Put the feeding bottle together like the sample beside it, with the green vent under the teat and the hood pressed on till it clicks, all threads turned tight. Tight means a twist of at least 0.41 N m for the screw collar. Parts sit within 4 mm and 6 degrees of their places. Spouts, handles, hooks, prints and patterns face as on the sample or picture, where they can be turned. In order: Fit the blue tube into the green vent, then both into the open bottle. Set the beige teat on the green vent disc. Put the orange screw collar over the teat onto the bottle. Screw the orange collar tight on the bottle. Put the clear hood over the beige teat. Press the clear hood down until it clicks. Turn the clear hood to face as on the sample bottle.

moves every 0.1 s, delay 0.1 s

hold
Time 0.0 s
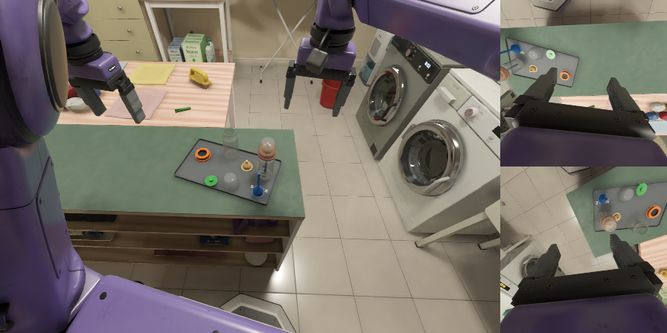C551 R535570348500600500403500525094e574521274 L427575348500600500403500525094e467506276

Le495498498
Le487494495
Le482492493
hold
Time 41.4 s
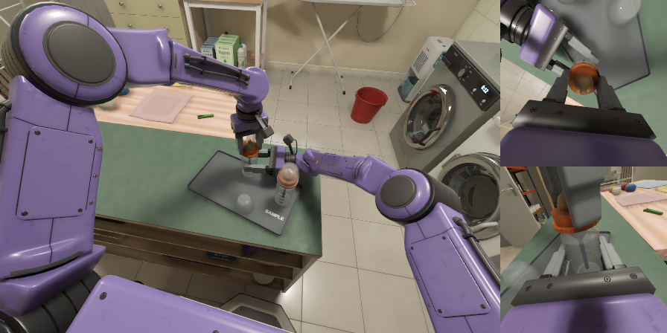C551 R498635365402514514514500599055e571576294 L501621364500600500401500484052e450527311

L500501501501567500500
L500501501501567500500e478517512
L500501501501567500500
L500501501501567500500
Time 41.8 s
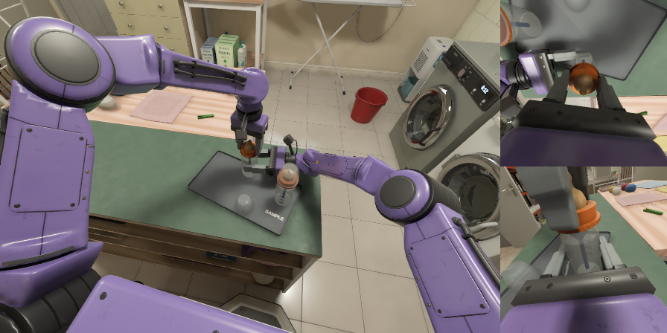C551 R498636365402514514514500599055e571576294 L501621364500600500422500563052e443533315

L500501501501567500500e482520510
L501501500501567500500
L501501500501567500500
L501501500500565500500
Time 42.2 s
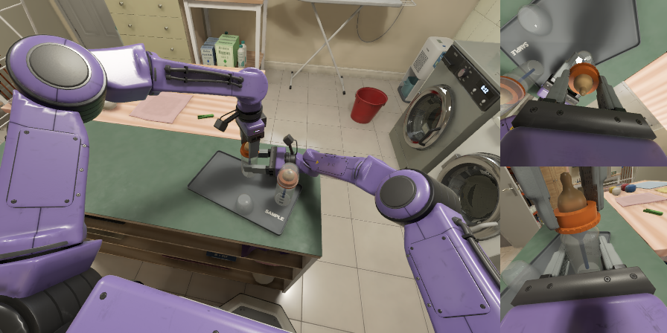C551 R498635365402513514514499599054e571576294 L501621364500600500477500597052e437538318

L501501500500557499500e488518507
L501501500500547499500
L500501500501538499500
L501501500501532499500
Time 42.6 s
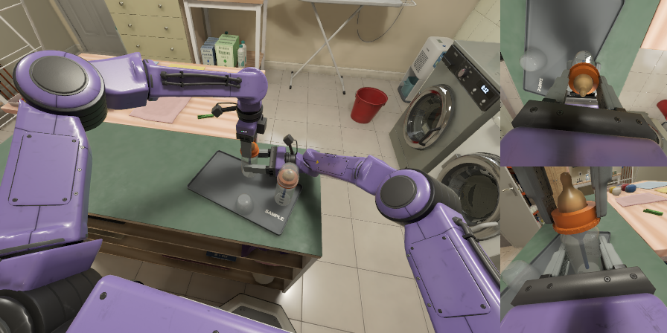C551 R498635365402514514514499599054e571576294 L501621364500600500538500592052e434543319

L501501500501528500500
L501501500500527500500
L501501500500526499500e494510503
L500501500500527499500
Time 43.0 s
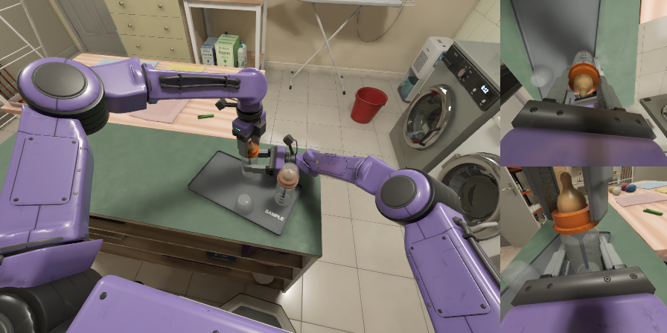C551 R498635365402514514514499599054e571576294 L501621364499600500569501573052e433545320

L500501499500526499500
L501501499501527499500
L501501499501526500500
R500500500 L501501499500526500500
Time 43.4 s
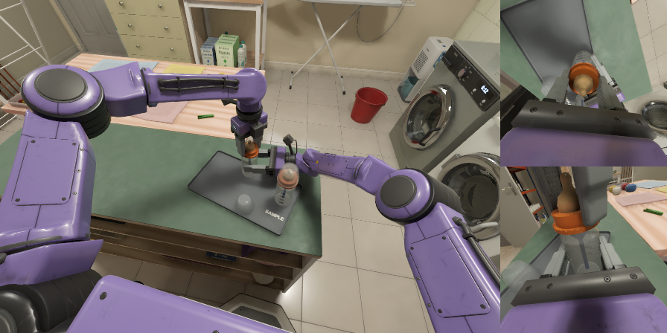C551 R498636365402514514514499599054e571576294 L501621364500600500585500553052e432548321

R500500500499500500500 L501501500500526499500
L500501500500527499500e495510502
L500501499500527499500
L500501499500526499500
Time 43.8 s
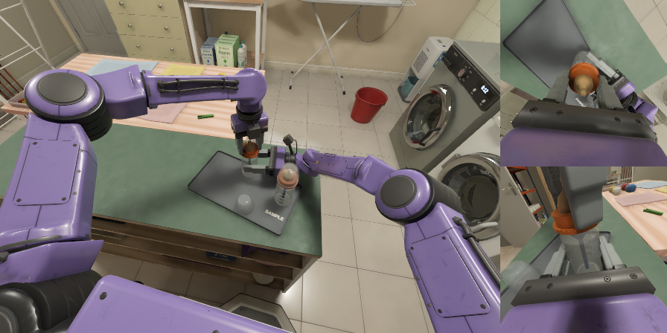C551 R498635365402514514514499599054e571575294 L501621365500600500598500522052e431550321

L501501499500526500500
L501501499500526500500
L500501499500526500500
L500501500500527499500e496510502
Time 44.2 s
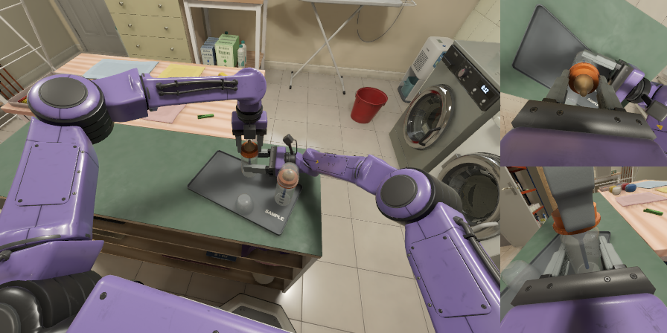C551 R498635365402514514514499599054e571575294 L501621364499600500600501492052e430552322

L500501500500527499500
L500501500500527500500
L500501499500526500500
L500501499500526500500
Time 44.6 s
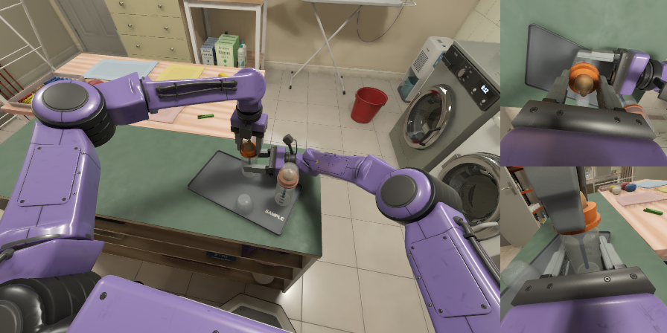C551 R498635365402514514514499599054e571575294 L501621365500600500594500467052e430555322

L500501499500527500500
L500501500500527500500e496510501
R500500500500499500500 L500500500500494500500
hold
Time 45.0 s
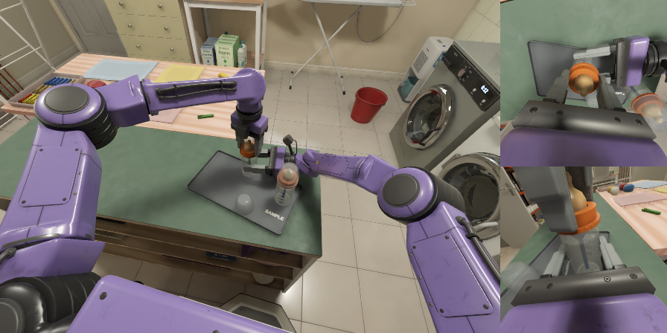C551 R498636365402514516516499599055e572575294 L501621365500600501583500445052e429557323

hold
hold
hold
L499500501500496500513
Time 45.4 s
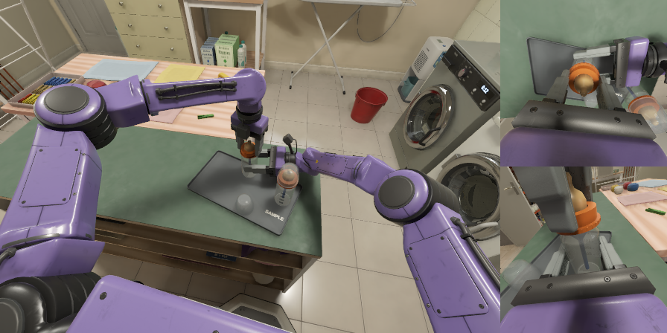C551 R498636364402514512512500599054e571576294 L501621364500600500589500454052e429556322

hold
hold
hold
L500499499
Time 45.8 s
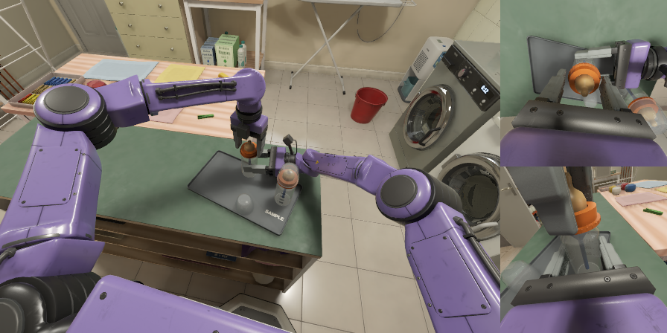C551 R498636365402514515515499599054e571575294 L501621365500600500590500456065e429556322

L499497498500500500500
L496496493500501500507
L491499485500503500500
L487505473500504500500
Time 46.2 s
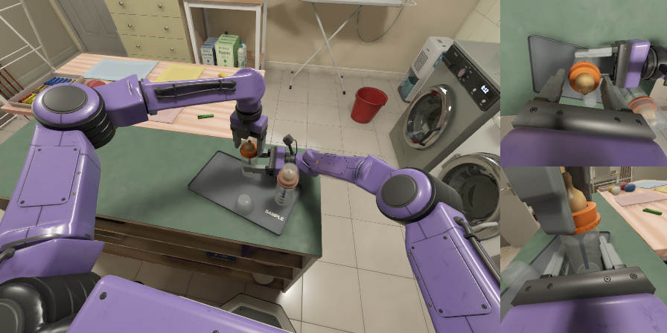C551 R498636365402514515515499599054e571575294 L500620363500600501590500456072e427555322

L486515460500506500500
L489521448499507500500
L495525440499509500500e480506494
L501526439499509500500e488508497
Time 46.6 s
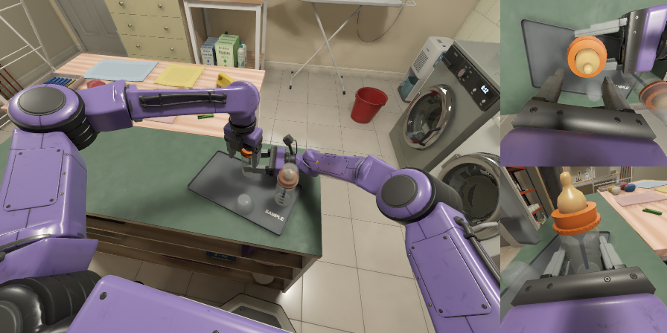C551 R498636365402514515515499599054e571575294 L496625350500600501587500450072e419555319

L506525443499508500500e496508500
L507521453499506500500e502507502
L505517466
L503511479500503500500
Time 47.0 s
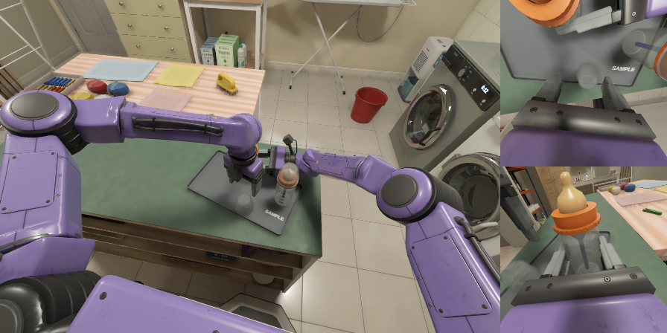C551 R498636365402514515515499599054e571575294 L498634332500600500582500443072e418557319

L502506490
hold
hold
hold
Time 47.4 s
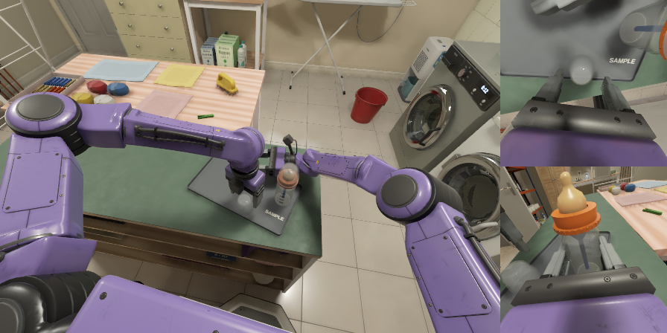C551 R498636365402514515515499599054e571575294 L499635329500600500581500441072e418558320

L499506500
L498512500
L497522500499502500500
L497529500
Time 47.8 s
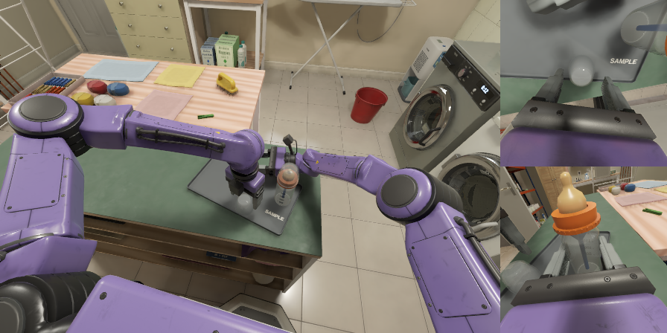C551 R498636365402514515515499599054e571575294 L498638329500600500581500441072e418559320

L497531500500503500500
L498528500
L499521500e502513502
L500514499e500511501
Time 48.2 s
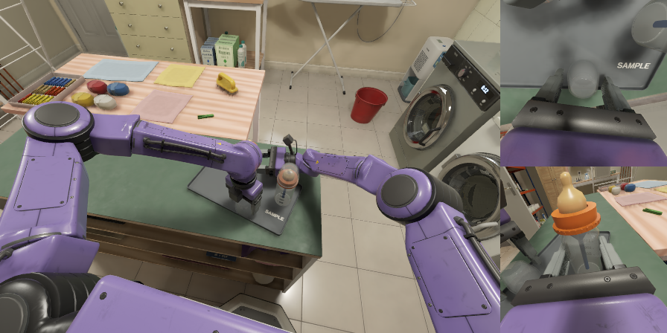C551 R498636365402514515515499599054e571575294 L497648329500600500579500439072e419564321

L500508499500500500500e501507501
hold
hold
hold
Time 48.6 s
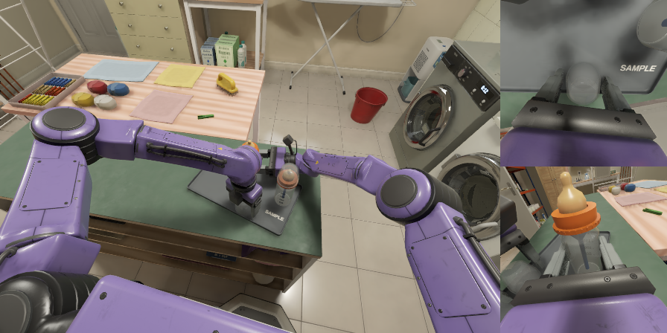C551 R498636365402514515515499599054e571576294 L497650329500600500579500439072e419566321

hold
L500500500500500500478
hold
hold
hold
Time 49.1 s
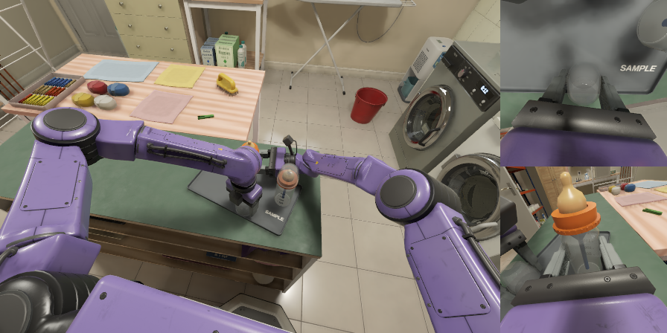C551 R498636365402514515515499599054e571576294 L497650329500600500579500439056e419566321

L500499500
L500495500
L500488501
L500475503
L501462507
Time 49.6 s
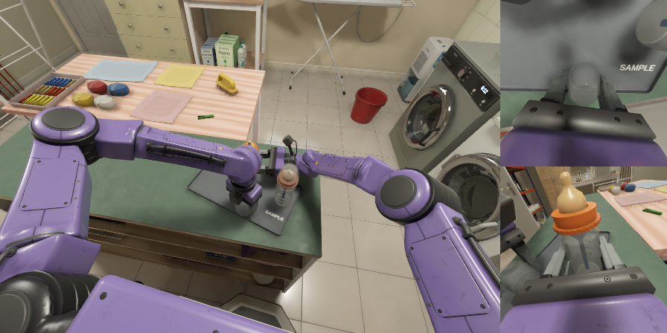C551 R498636365402514515515499599054e571576294 L497647329500600500579500439055e419564321

L502449513e497477495
L503441519e497475494
L504438527e501476495
L504438533e505476496
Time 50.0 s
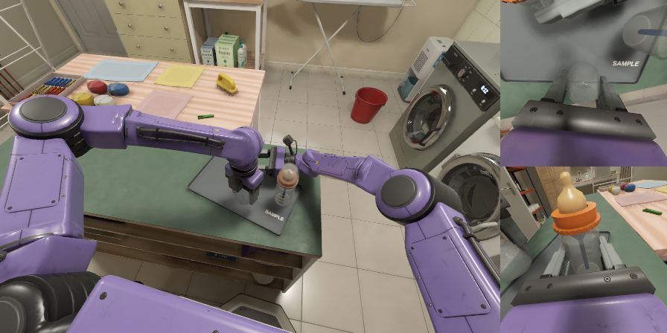C551 R498635365402514515515499599054e571575294 L498629335500600500579500439055e418556319

L505440539
L506443543
L506451548
L505462550
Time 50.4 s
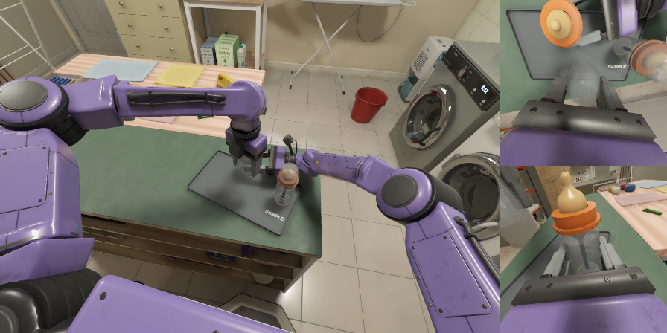C551 R498636365402514515515499599054e571575294 L500610348500600499579500439055e422549319

L504482547
L503501541e518511508
L502519528e512517508
L501528518
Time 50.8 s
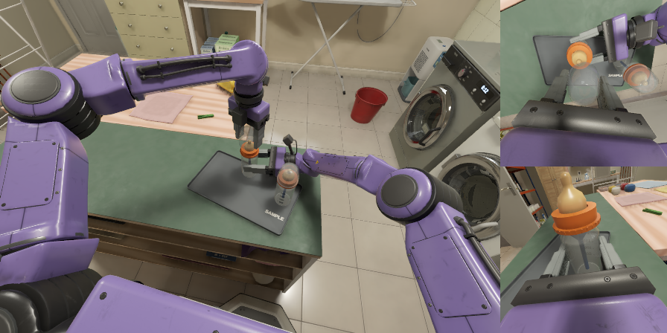C551 R498635365402514515515499599054e571575294 L501607362500600499579500439055e429550321

L500527508
L500520503
L500512500
hold
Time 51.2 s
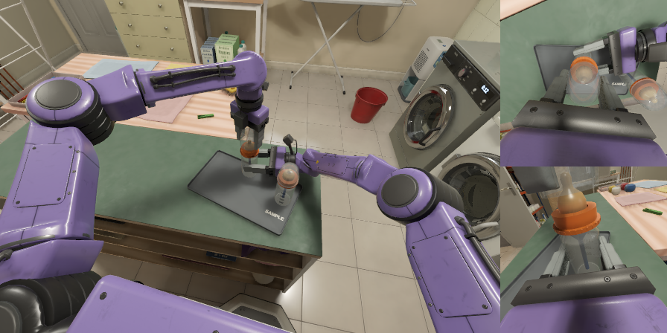C551 R498635365402514515515499599054e571575294 L501614364500600499579500439057e429553322

hold
hold
hold
L500502500500500500504
L500505500
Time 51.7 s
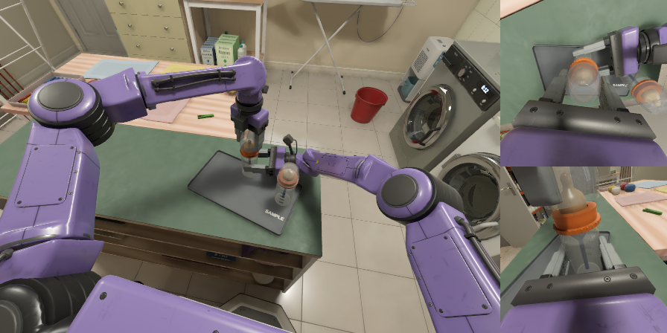C551 R498635365402514515515499599054e571575294 L501615364500600500579500439059e429554322

L500506500
L500506499
L500506499
L500506500
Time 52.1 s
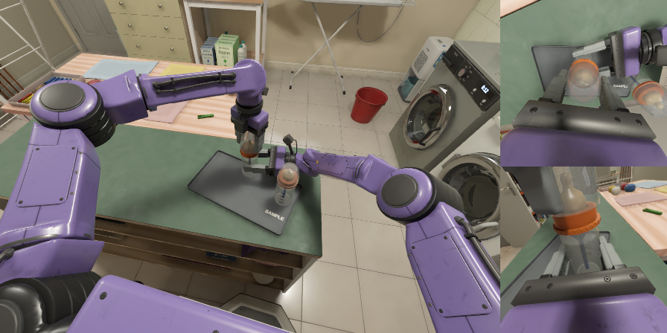C551 R498635365402514515515499599054e571575294 L501617364500600500579500439059e429554322

L500507500
L500506500
hold
L500502500
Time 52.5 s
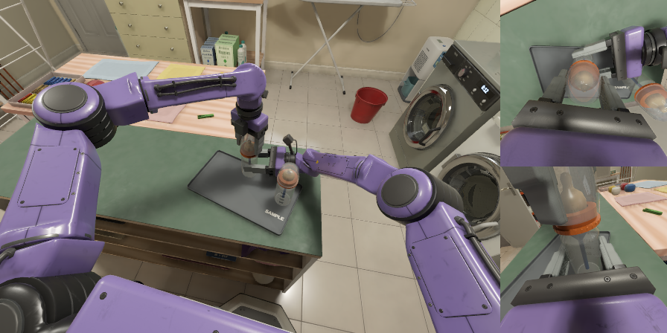C551 R498635365402514515515499599054e571575294 L501619364500600500579500439059e429555322

hold
hold
hold
L500502500
L500504500
